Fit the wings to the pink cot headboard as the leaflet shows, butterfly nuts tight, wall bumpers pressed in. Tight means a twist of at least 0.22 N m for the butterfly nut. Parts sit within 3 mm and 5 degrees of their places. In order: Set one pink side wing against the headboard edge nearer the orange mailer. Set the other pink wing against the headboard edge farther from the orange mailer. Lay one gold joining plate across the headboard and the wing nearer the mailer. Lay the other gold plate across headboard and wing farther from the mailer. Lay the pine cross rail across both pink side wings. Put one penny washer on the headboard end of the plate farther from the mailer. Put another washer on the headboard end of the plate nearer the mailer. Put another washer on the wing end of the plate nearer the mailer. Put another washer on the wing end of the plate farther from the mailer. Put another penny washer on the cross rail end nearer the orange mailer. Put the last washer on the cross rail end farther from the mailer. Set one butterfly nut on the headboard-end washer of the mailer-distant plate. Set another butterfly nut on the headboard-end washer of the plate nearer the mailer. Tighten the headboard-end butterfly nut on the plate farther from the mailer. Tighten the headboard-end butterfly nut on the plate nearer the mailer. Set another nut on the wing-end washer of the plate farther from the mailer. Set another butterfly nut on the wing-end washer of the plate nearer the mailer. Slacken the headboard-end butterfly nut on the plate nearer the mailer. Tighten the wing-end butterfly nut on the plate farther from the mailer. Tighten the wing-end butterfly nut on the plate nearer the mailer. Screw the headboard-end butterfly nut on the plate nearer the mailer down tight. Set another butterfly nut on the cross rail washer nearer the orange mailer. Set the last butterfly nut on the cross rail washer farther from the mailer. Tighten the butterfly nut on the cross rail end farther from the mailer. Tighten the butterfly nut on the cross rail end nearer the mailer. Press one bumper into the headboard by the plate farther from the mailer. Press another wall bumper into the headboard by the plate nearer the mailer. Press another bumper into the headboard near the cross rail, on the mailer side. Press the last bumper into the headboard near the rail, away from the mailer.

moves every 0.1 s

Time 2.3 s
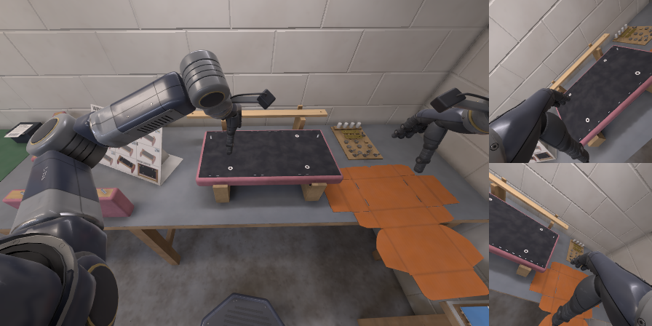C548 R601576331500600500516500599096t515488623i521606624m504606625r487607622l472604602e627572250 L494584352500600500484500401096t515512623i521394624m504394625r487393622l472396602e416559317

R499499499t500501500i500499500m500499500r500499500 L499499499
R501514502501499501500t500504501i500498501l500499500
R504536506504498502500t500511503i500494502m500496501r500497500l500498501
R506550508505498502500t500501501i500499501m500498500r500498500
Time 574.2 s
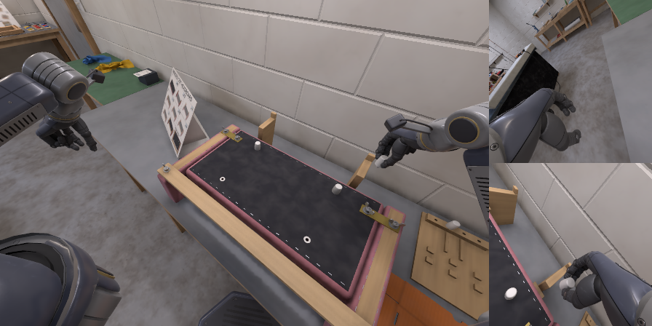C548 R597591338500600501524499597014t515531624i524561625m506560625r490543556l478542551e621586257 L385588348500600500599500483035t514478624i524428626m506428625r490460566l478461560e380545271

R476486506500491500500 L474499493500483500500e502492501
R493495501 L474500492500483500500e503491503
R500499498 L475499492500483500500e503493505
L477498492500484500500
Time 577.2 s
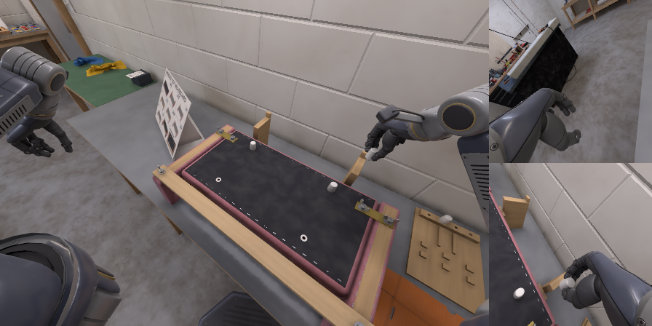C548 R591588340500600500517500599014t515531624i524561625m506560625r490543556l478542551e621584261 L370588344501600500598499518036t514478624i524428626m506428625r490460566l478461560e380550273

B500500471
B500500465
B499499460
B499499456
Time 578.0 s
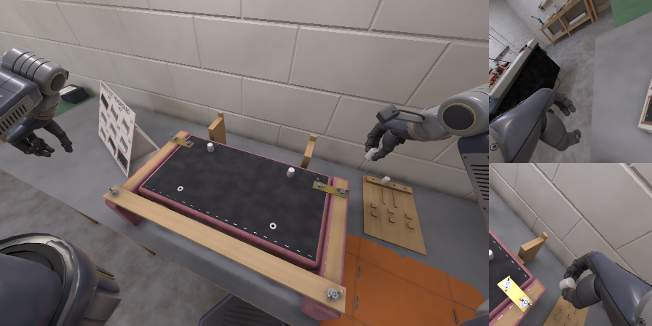C549 R591588340500600500517500599014t515531624i524561625m506560625r490543556l478542551e621584261 L370588344501600500598499518036t514478624i524428626m506428625r490460566l478461560e380550273

B500499435
B500499432
B500500428
B499500425
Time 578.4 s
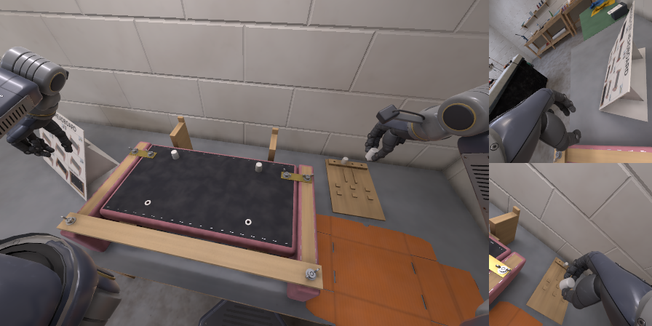C549 R591588340500600500517500599014t515531624i524561625m506560625r490543556l478542551e620584261 L370588344501600500598499518036t514478624i524428626m506428625r490460566l478461560e380550273

B499499423
B499499422
B500500420
B500500418
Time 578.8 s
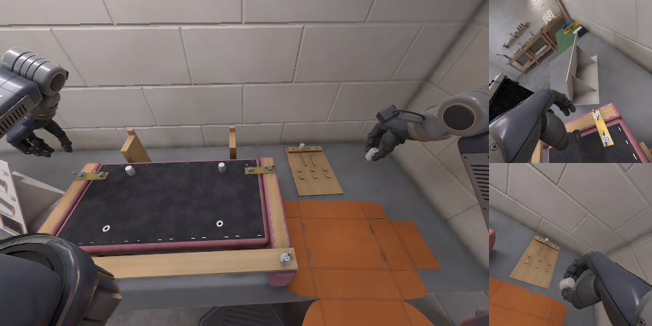C548 R591588340500600501517499599014t515531624i524561625m506560625r490543556l478542551e620584261 L370588344501600500598499518036t514478624i524428626m506428625r490460566l478461560e380550273

B499499417
B499499417
B499500417
B500500417
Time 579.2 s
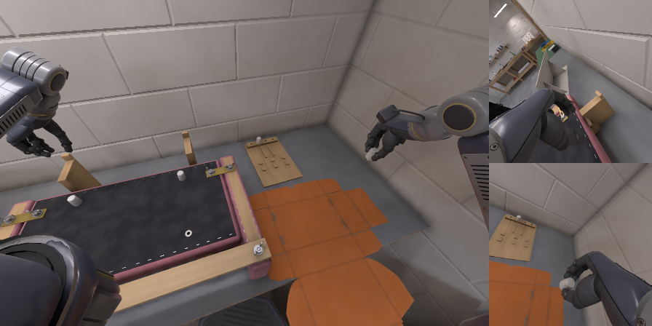C549 R591588340500600500517500599014t515531624i524561625m506560625r490543556l478542551e620584261 L370588344501600500598499518036t514478624i524428626m506428625r490460566l478461560e380550273

B500499417
B499499418
B499500420
B500500422
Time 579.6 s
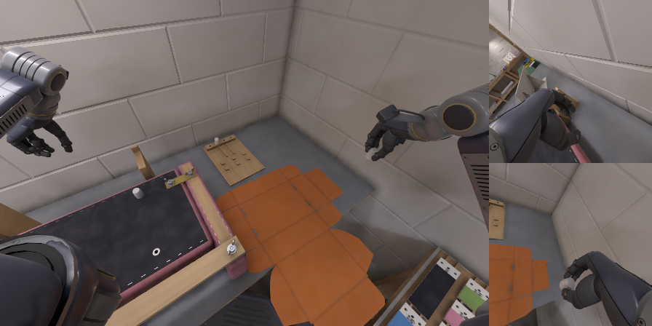C549 R591588340500600500517500599014t515531624i524561625m506560625r490543556l478542551e620584261 L370588344501600500598499518036t514478624i524428626m506428625r490460566l478461560e380550273

B500499424
B499499426
B499500429
B499500432
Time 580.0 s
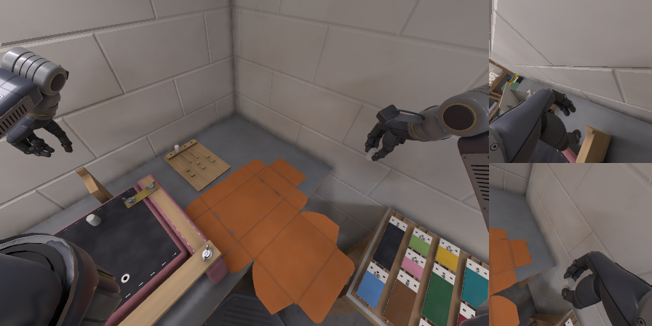C549 R591588340500600500517500599014t515531624i524561625m506560625r490543556l478542551e620584261 L370588344501600500598499518036t514478624i524428626m506428625r490460566l478461560e380550273

B500499435
B500499439
B500500443
B499500447
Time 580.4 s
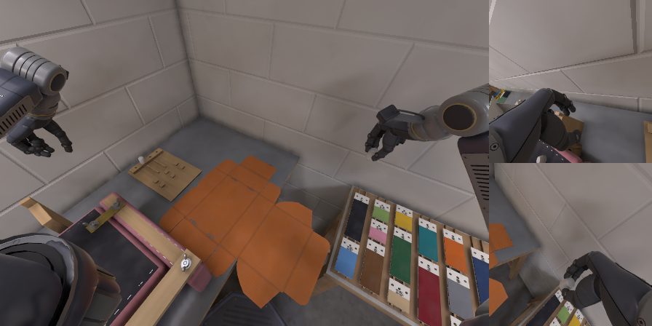C549 R591588340500600500517499599014t515531624i524561625m506560625r490543556l478542551e620584261 L370588344501600500598499518036t514478624i524428626m506428625r490460566l478461560e380550273

B499500451
B500500456
B500500462
B500499467
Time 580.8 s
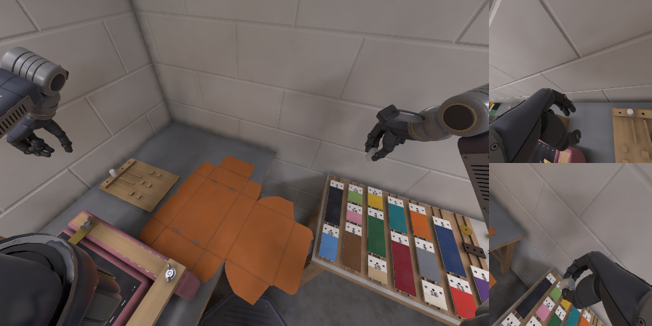C548 R591588340500600501517499599014t515531624i524561625m506560625r490543556l478542551e620584261 L370588344501600500598499518036t514478624i524428626m506428625r490460566l478461560e380550273

B500499471
B500500476
B499500482
B500500488
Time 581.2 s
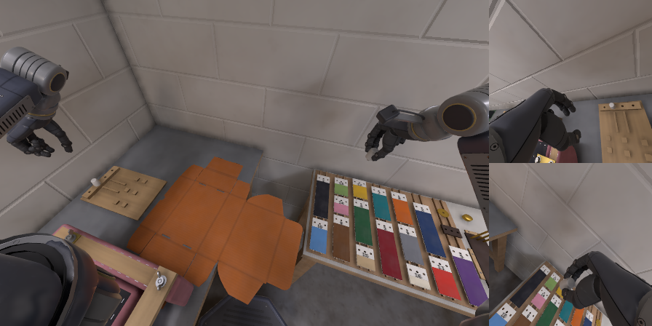C549 R591588340500600500517500599014t515531624i524561625m506560625r490543556l478542551e620584261 L370588344501600500598500518036t514478624i524428626m506428625r490460566l478461560e380550273

B500500494
hold
hold
hold
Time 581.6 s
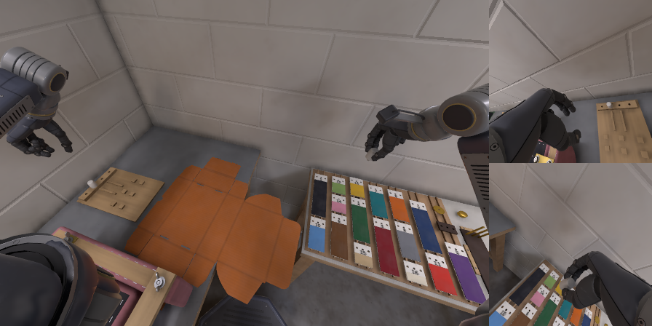C548 R591588340500600500517499599014t515531624i524561625m506560625r490543556l478542551e621584261 L370588344501600500598499518036t514478624i524428626m506428625r490460566l478461560e380550273

hold
Le500504501
Le500513504
Le501517507
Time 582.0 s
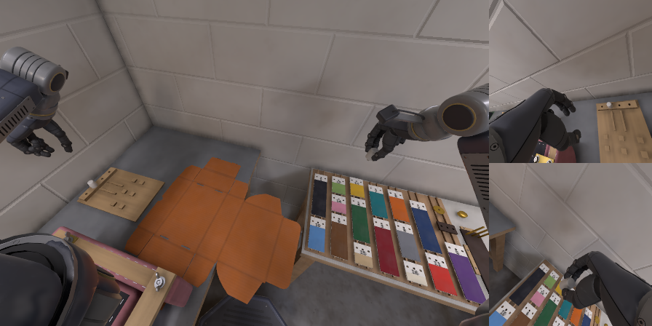C548 R591588340500600500517499599014t515531624i524561625m506560625r490543556l478542551e620584261 L370588344501600500598499518036t514478624i524428626m506428625r490460566l478461560e380553274

hold
hold
hold
hold
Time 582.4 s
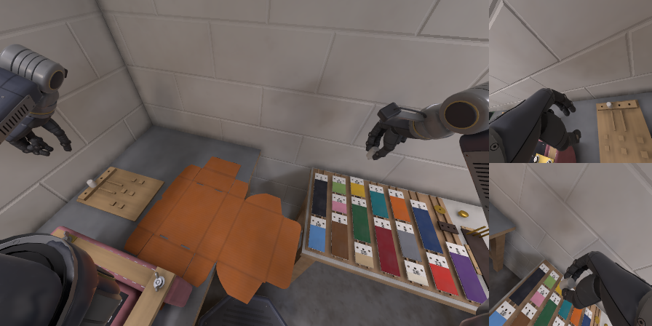C548 R591587340500600500517500599014t515531624i524561625m506560625r490543556l478542551e621583261 L370587344501600500598499518036t514478624i524428626m506428625r490460566l478461560e380554274

L492518504e500501501
L484536510e500499500
L481542511e501504504
L481542511e502514508
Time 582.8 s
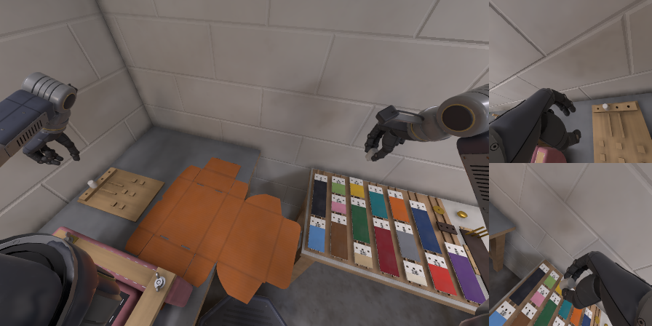C548 R591588340500600500517499599014t515531624i524561625m506560625r490543556l478542551e621584261 L363603348501600500598499518036t514478624i524428626m506428625r490460566l478461560e380556275

Re500500501 L482541512e503519510
L482540511e505521513
L482540511e506524512
L482542511501499501500
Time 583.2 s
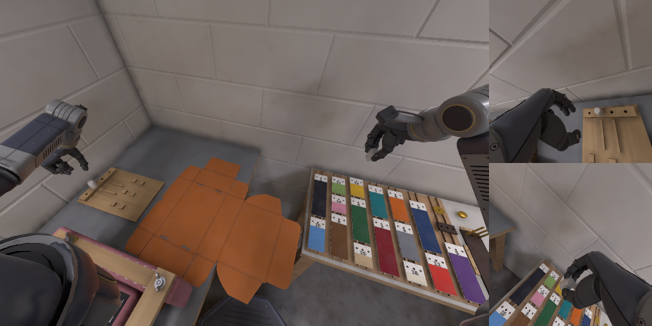C548 R591588340500600501517499599014t515531624i524561625m506560625r490543556l478542551e621584261 L356620353501600500598499518036t514478624i524428626m506428625r490460566l478461560e382565279

L482541512
L482540512
L482541511
L483538510
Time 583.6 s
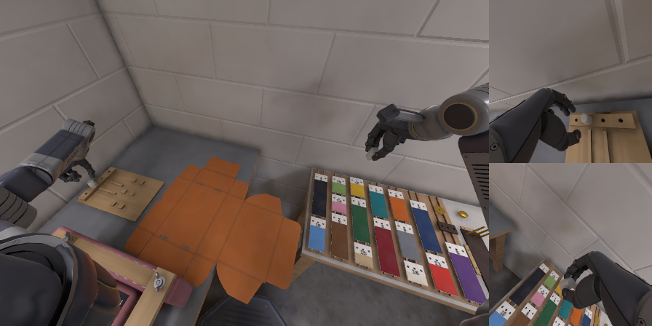C549 R591587340500600500517499599014t515531624i524561625m506560625r490543556l478542551e621583261 L346641359501600500598499519036t514478624i524428626m506428625r490460566l478461560e387575287

L490522506
L497506501
hold
hold
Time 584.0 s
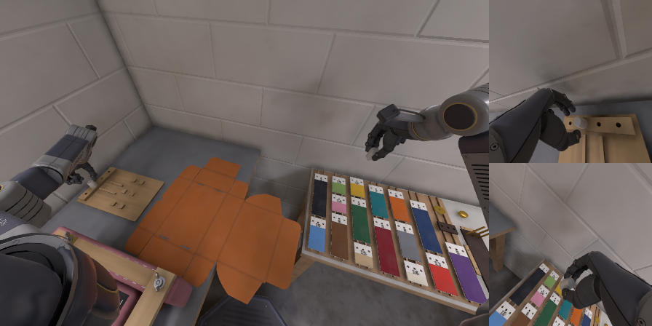C549 R591587340500600500517499599014t515531624i524561625m506560625r490543556l478542551e621583261 L344644361500600500598500519036t514478624i524428626m506428625r490460566l478461560e390577290

hold
hold
L500508499
L500515499
